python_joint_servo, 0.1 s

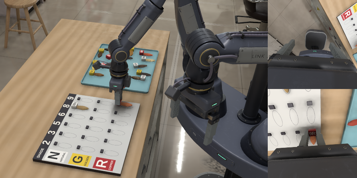R joints -14 17 -45 122 -10 37 26, 327 -361 882, -1 0 -100, -73 -68 0, 23. L joints -32 19 -5 78 -16 92 28, 432 109 1153, 0 0 -100, 0 -100 0, 110. Torso joints 493. Camera 952 540 1748, -49 -63 -59, -80 59 3
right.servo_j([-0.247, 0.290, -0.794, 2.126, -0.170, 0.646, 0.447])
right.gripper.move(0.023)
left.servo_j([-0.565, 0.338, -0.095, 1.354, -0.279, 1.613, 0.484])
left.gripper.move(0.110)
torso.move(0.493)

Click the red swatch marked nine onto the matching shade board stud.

right.servo_j([-0.221, 0.314, -0.781, 2.135, -0.151, 0.611, 0.427])
right.gripper.move(0.000)
